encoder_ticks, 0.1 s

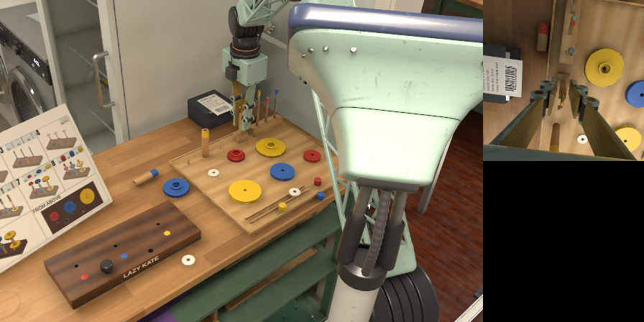R joints 22 41 89 0 50 68, 817 -313 86, 0 0 -100, -100 -1 0, 26. Torso joints 22. Base. Camera -236 603 1012, 59 -52 -62, -64 -77 4
2294,2511,3065,2045,2616,2823,26,22,0,0,2048

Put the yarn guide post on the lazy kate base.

2294,2511,3064,2045,2617,2823,0,22,0,0,2048
